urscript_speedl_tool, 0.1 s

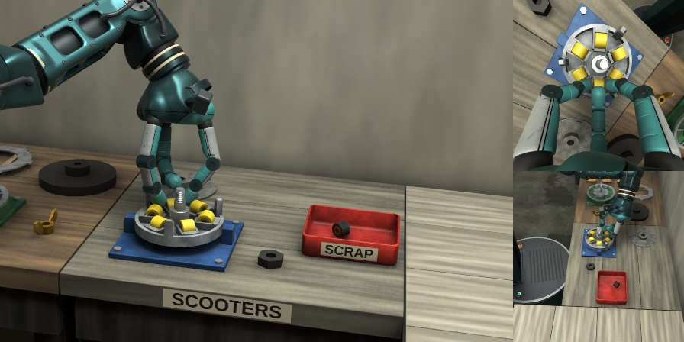R -89 441 1024, -1 95 -31, -100 2 8, 21, tips 0 -22 153, 18 10 153, 12 -7 130. Base. Camera 489, 2 37 93, 100 -5 0

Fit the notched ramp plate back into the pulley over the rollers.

speedl(in_tool([0.019, -0.001, -0.057, 0.00, 0.00, 0.00]), a=5)
rq_move(218)
set_thumb([0.000, 0.000, 0.000])
set_index([0.000, 0.000, 0.000])
set_middle([0.000, 0.000, 0.000])
set_base([0.000, 0.000, 0.00])
